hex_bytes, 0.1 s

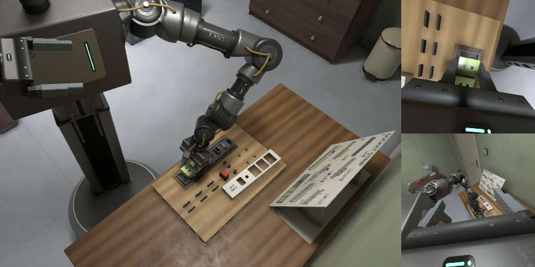R -246 465 493, 88 29 37, 36 8 -93, 110. L -11 1083 604, -28 93 -25, -69 -1 72, 43. Camera 1157, 3 81 58, 100 -3 0

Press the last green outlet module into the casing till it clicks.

8008008008008008000007FC803819800800800B3A
